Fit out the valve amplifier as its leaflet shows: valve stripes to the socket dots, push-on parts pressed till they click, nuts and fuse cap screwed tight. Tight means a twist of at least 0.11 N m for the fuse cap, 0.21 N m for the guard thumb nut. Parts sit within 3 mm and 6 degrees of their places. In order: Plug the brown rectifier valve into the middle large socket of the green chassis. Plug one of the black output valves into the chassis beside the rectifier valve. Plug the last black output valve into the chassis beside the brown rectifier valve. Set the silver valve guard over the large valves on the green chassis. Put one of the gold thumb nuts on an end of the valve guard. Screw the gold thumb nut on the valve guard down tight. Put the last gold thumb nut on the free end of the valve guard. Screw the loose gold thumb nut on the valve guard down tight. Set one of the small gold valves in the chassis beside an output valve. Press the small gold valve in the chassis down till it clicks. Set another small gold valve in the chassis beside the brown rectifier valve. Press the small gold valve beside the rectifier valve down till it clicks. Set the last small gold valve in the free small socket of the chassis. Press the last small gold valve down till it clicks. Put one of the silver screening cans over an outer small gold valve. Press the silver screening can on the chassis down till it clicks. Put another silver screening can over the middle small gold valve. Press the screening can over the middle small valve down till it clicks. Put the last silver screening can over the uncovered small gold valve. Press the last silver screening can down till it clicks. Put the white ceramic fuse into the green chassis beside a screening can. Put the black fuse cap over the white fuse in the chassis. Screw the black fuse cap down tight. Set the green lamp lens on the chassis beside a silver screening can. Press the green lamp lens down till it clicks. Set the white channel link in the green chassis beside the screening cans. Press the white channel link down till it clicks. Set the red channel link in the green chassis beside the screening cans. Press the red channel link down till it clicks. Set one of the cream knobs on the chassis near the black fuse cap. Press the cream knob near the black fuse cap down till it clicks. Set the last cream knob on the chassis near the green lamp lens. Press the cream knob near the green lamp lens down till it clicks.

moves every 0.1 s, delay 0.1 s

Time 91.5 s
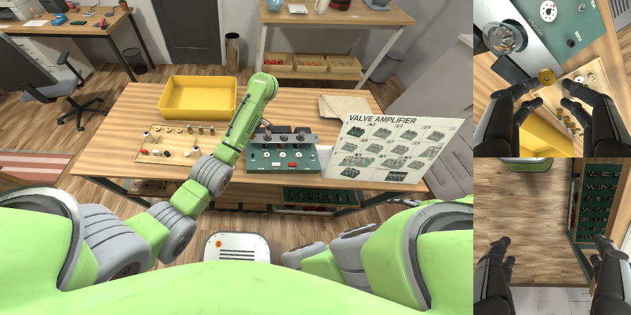C559 R652648272500600500502500600126t518426647i518574647m482574647r482426647e581610252 L515636366487599511435500424033t518523647i518474647m482477646r482522646e484602298

L507500487
Re501501501 L503499485i500512497e499498491
Re501502501 L504499492i500513497e502494496
L509500503i500514497e507492506
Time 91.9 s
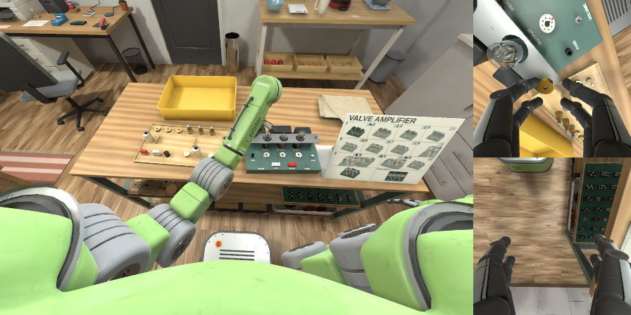C559 R651649272500600500502500600126t518426647i518574647m482574647r482426647e581610252 L517637362487599511435500424034t518523647i518473647m482477646r482522646e484602296

L512500512e511491514
L511500517i500504499e511490515
L503499513i500495501
L493498504i500492502
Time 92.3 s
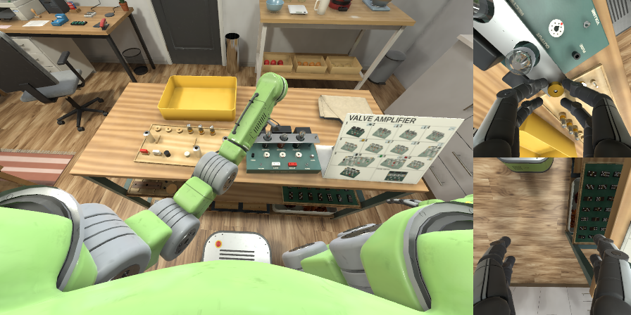C559 R652648273500600500502500600126t518426647i518574647m482574647r482426647e581610252 L522637367487599510434499425022t518523647i518485645m482477646r482522646e488598300

L487499503t500495499
L486499507
L489500511t499494498
L494500513t499493498i500499500
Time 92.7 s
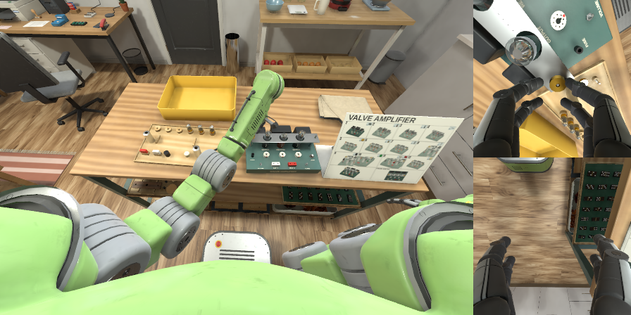C559 R651648273500600500502500600126t518426647i518574647m482574647r482426647e581610253 L519636369487599511434499425033t519527648i518478646m482477646r482522646e486598302

L493499506t499492498
L489499495t500491498
L486499486t500493498
L487498481t500499500
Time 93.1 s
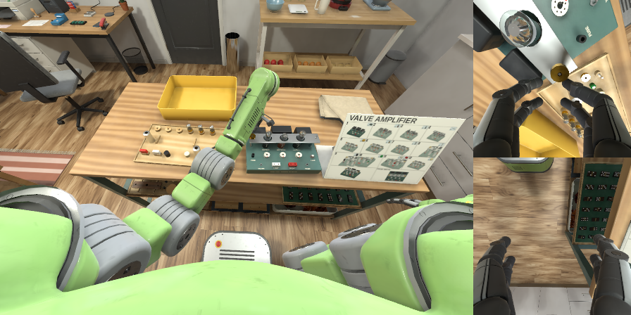C559 R652648272500600500502500600126t518426647i518574647m482574647r482426647e581610252 L516637371487599511434499425028t518521646i518477646m482477646r482522646e485598301

L495499485t500503501e496501490
L505500494t500504501e503495498
L511501496i500505499e506495501
L513500492i500506499e506498498
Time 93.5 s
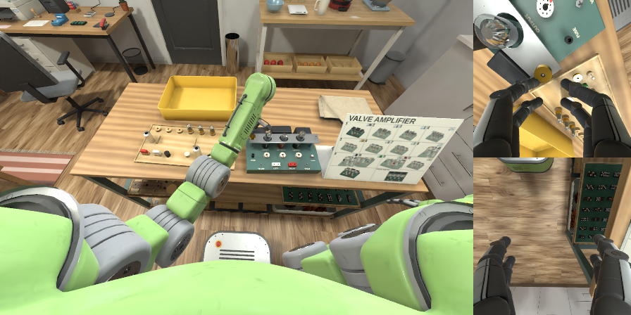C559 R652648272500600500502500600126t518426647i518574647m482574647r482426647e582611252 L514637367487598511435500424033t518521646i518472647m482477646r482522646e483600297

Re500501500 L509500487i500507499e503500494
L503499485i500508498
L504499492i500509498
L510500504i500511497
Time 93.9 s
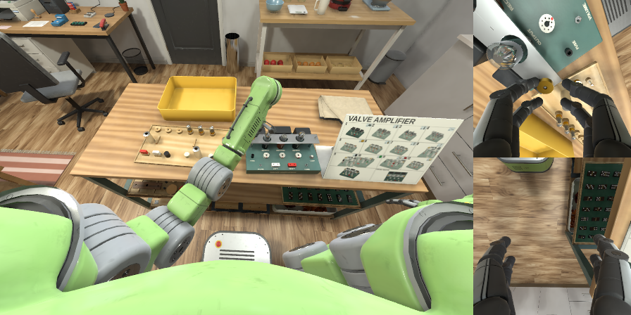C559 R651649272500600500502500600126t518426647i518574647m482574647r482426647e581611252 L517637362487598511434500424035t518522646i518472648m482477646r482522646e483600295

L513500513
L511500517i500501500
L503499512i500497501
L493498504i500496501
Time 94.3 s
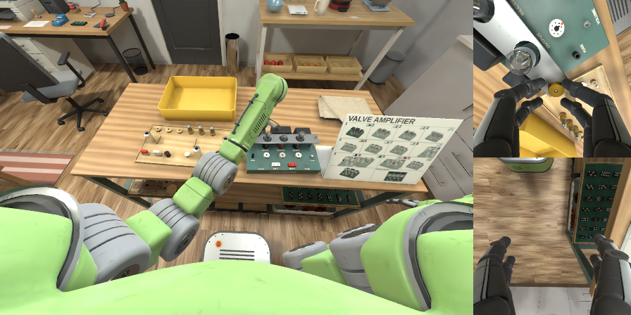C559 R652649273500600500502500600126t518426647i518574647m482574647r482426647e581611252 L522638367487599510434499425026t518523646i518482645m482477646r482522646e488598300

L487499503i500497501
L485499507t500495499
L489500511
L494500513t500493499
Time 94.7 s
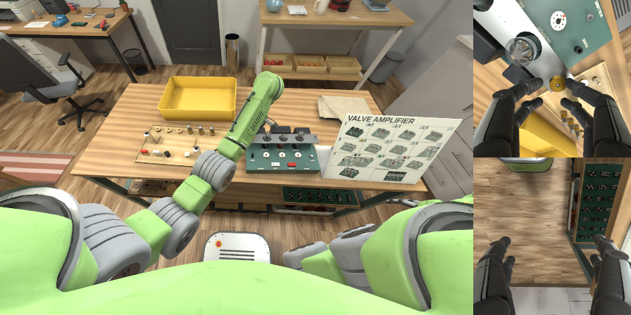C559 R651649273500600500502500600126t518426647i518574647m482574647r482426647e581611253 L519637369487599511434499424033t519527647i518478646m482477646r482522646e486598301

L493499506
L489499495t499491498
L486499486t499493498
L487499481t500499500
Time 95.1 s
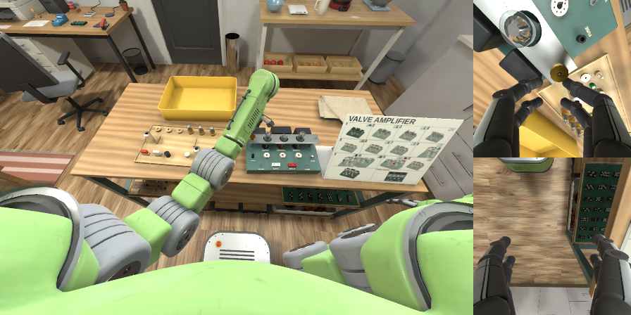C559 R652649272500600500502500600126t518426647i518574647m482574647r482426647e581611252 L516638371487599511434499425028t519522646i518477647m482477646r482522646e485598301

L495499486t500503501
L505499494
L511500496
L512500492i500506498
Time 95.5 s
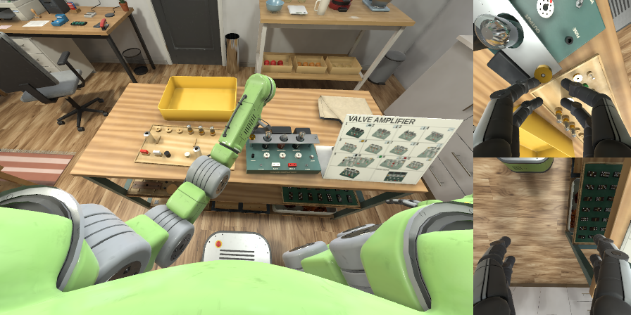C559 R652649272500600500502500600126t518426647i518574647m482574647r482426647e582611252 L514637367487599511435500424033t518522647i518472648m482477646r482522646e483600297

L508500487i500507498
L504500485i500508498
L505499492i500510498
L510499504i500511498
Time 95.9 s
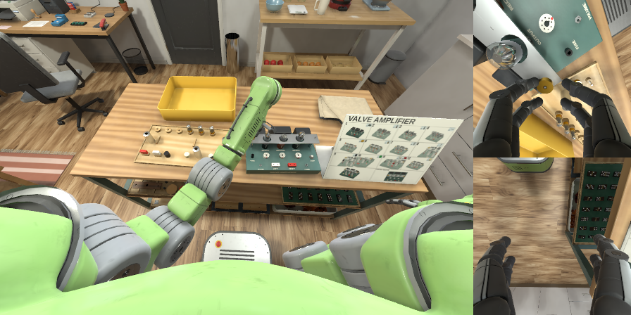C559 R651649272500600500502500600126t518426647i518574647m482574647r482426647e581611252 L517638362487599511434500424035t518522647i518471648m482477646r482522646e483601295

L512500513i500509498
L511500517i500502499
L503499512i500497501
L493498504i500495501
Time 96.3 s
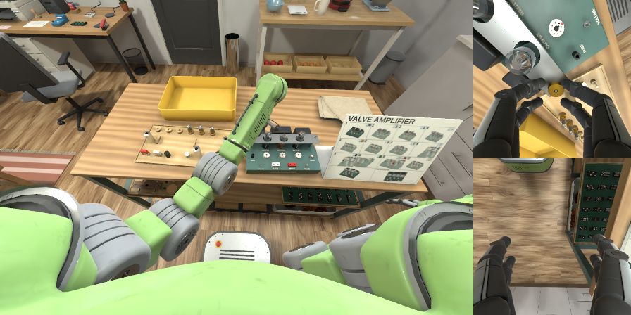C559 R652649273500600500502500600126t518426647i518574647m482574647r482426647e581611252 L522638367486599510434499424026t518523647i518482645m482477646r482522646e488598300

L487499503
L486500507t500495498
L489500511
L493499514t499493498
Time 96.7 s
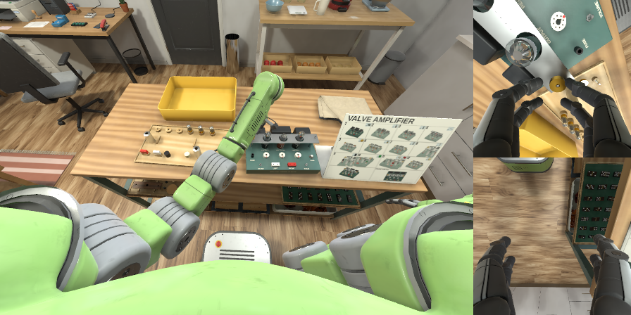C559 R651649273500600500502500600126t518426647i518574647m482574647r482426647e581611253 L519638369487599510434499425034t519527648i518477646m482477646r482522646e486599302

L492499507t499491498
L488499496t499489498
L486499486t500492498
L487498481t500499500
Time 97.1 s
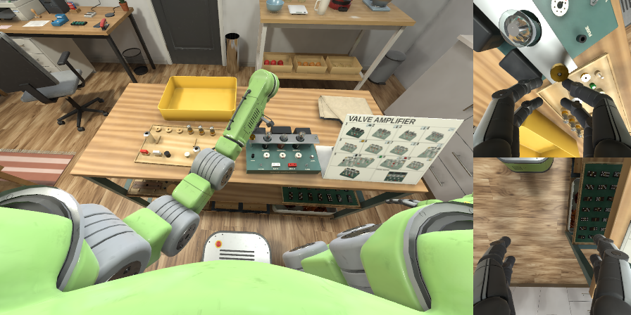C559 R652649272500600500502500600126t518426647i518574647m482574647r482426647e581611252 L516638371487599511434499425028t518521646i518477646m482477646r482522646e485599301

L495499485t500503501
L505500494t500505501
L508500498i500506499
L505500498i500507499
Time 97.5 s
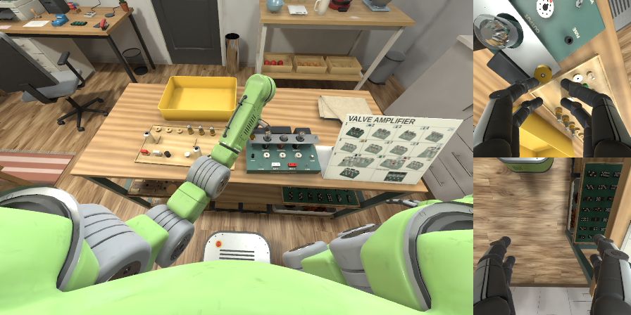C559 R652649272500600500502500600126t518426647i518574647m482574647r482426647e582611252 L514637367487599511435500424034t518521646i518472647m482477646r482522646e483601298

Li500507499
Li500507498
Li500508498
L503499495
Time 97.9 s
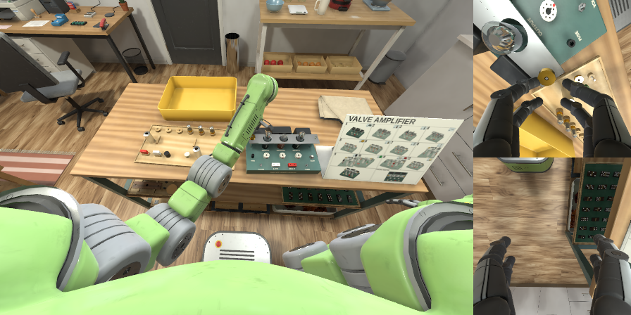C559 R652649272500600500502500600126t518426647i518574647m482574647r482426647e581611252 L515638366487598511435500424034t518523646i518473647m482477646r482522646e483601298

L508499492i500509498
L508500487i500510497
L505500484i500512497
L505499491i500513497
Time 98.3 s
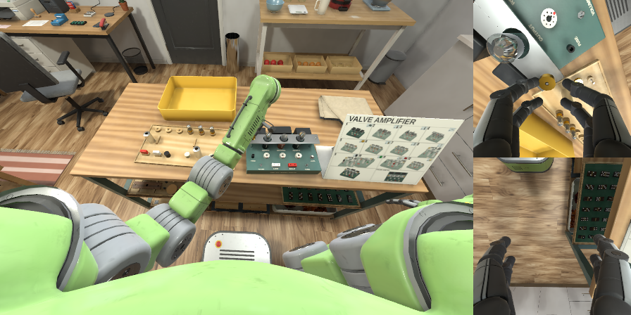C559 R652649272500600500502500600126t518426647i518574647m482574647r482426647e581611252 L517638364487599511435500424035t518523646i518472647m482477646r482522646e484601296

Re501501501 L510500502e508493506
L512500513i500511497
L511500518i500501500
L503499513i500494501
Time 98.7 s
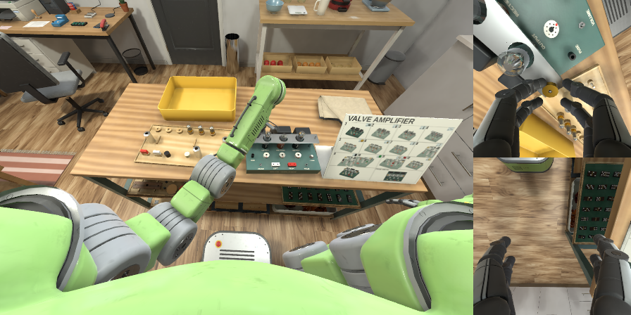C559 R652649273500600500502500600126t518426647i518574647m482574647r482426647e581611253 L521638365487599511434499424023t518523646i518484645m482477646r482522646e487599299

L493499504t500499500i500492502
L487499503t500495499
L486499507t500494499
L489499511
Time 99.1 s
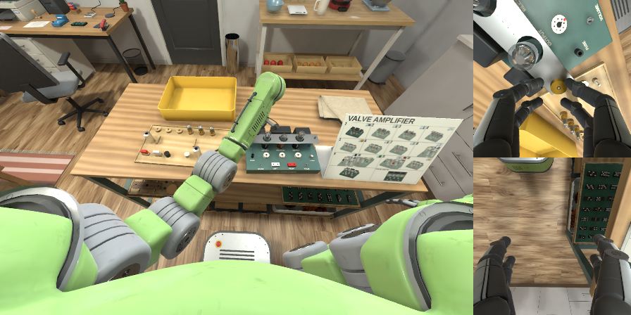C559 R651649273500600500502500600126t518426647i518574647m482574647r482426647e581611253 L520638368487599510434499425032t519527647i518478646m482477646r482522646e486598301

L493499514t499492499
L493500506t499491499
L488499496t499489498
L494499488t499492498
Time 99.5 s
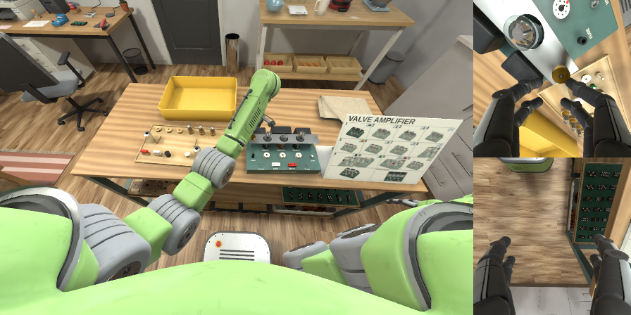C559 R652649273500600500502500600126t518426647i518574647m482574647r482426647e582611252 L517638372487599510434499425032t518525647i518478646m482477646r482522646e486598303

L505499485t500500499
L507499489500495500500t500504500
L503500494500487500500t501504501
L500500497500483500500
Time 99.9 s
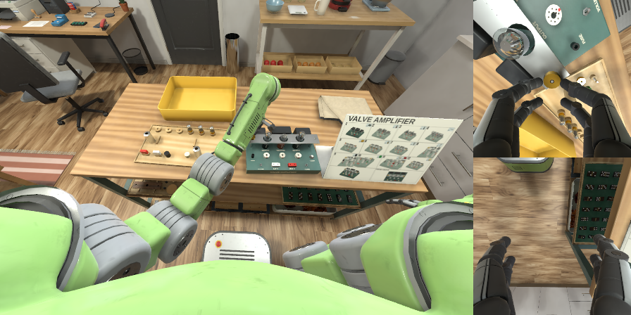C559 R652649273500600500502500600126t518426647i518574647m482574647r482426647e581611253 L517638367487599511436500423027t518520646i518477646m482477646r482522646e485600299

L498500498500483500500
L498499498500483500500
L498499496500483500500
L498499496500483500500
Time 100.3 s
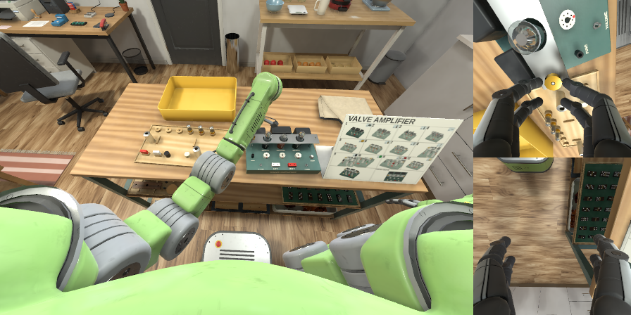C559 R652649272500600500502500600126t518426647i518574647m482574647r482426647e581611252 L517638366484599507458500409030t519523647i518477646m482477646r482522646e486599300

L498499497500483500500
L498500498500488500500
L498500499500495500500
hold
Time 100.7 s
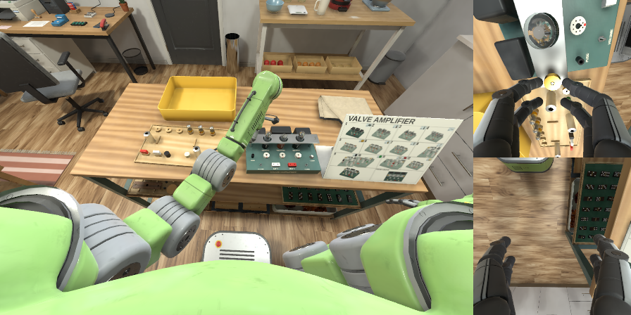C559 R652649272500600500502500600126t518426647i518574647m482574647r482426647e581611252 L517638365483598503480500402030t519523647i518477646m482477646r482522646e486598301

hold
L500499498t500498500m500501500r500499500
Lt500495500i500504500m500505500r500495500
Lt500495500
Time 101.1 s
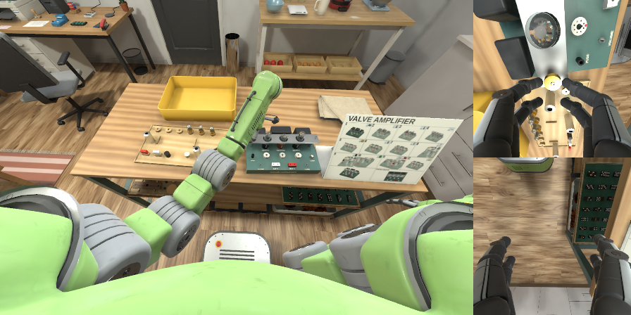C559 R652649272500600500502500600126t518426647i518574647m482574647r482426647e581611252 L517638365483598503481500402029t519522647i518477646m482477646r482522646e486598301

Lt500495500i500504500r500495500
Lt500500499i500501500m500505500r500495500
L499499499500501500500t500500499i500499500
L499499500501508500500t500492497i500510497m500509497r500492497e499498499
